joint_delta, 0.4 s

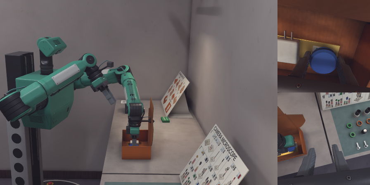R joints 121 64 -86 118 -92 90 -137, 551 -318 344, 58 0 -81, 14 -98 10, 34. L joints 103 -4 -114 70 112 -71 82, 611 -121 36, -1 -1 -100, 25 -97 1, 53. Torso joints 477. Base. Camera 968 -1652 757, -21 94 -26, 98 22 2

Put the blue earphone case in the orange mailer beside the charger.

L491498498496494502500510 B500500500
